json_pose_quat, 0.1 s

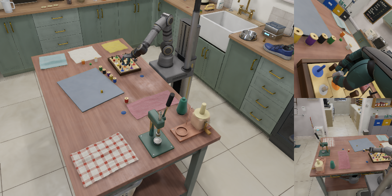R 449 -15 81, 14 -17 -98, 59 -78 21, 10, tips 13 28 104, 20 49 105, 5 51 105. Base. Camera 1108 1440 1084, -39 -65 -65, -87 49 4
{"arm": {"position": [0.449, -0.015, 0.081], "rotation": [0.100, 0.942, 0.319, 0.038], "gripper": 0.010, "thumb": [0.013, 0.028, 0.104], "index": [0.020, 0.049, 0.105], "middle": [0.005, 0.051, 0.105]}, "base": [0.000, 0.000, 0.000]}

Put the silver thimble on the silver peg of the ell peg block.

{"arm": {"position": [0.437, -0.005, 0.069], "rotation": [0.098, 0.942, 0.318, 0.033], "gripper": 0.000, "thumb": [0.014, 0.034, 0.102], "index": [0.020, 0.047, 0.104], "middle": [0.005, 0.049, 0.104]}}
